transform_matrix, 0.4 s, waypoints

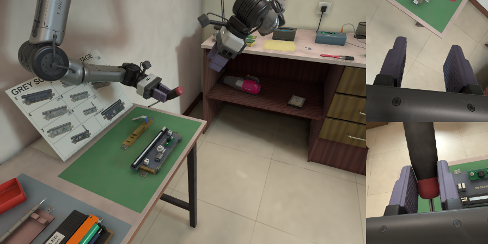R 134 -77 161, 82 47 -33, 49 -87 -1, 27. L 315 11 334, -38 -35 -86, -81 58 12, 48. Base. Camera 847 -447 621, -68 42 -60, 55 83 -4
right matrix: 0.295 0.491 0.820 0.134 0.155 -0.871 0.466 -0.077 0.943 -0.010 -0.333 0.161; gripper: 0.027
left matrix: -0.452 -0.808 -0.378 0.315 -0.739 0.576 -0.348 0.011 0.499 0.122 -0.858 0.334; gripper: 0.048
base: 0.000 0.000 0.000

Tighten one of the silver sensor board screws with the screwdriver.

right matrix: 0.137 0.508 0.851 0.155 0.074 -0.862 0.502 -0.089 0.988 -0.006 -0.156 0.195; gripper: 0.000
left matrix: -0.619 -0.598 -0.509 0.249 -0.494 0.800 -0.339 -0.040 0.610 0.042 -0.791 0.298
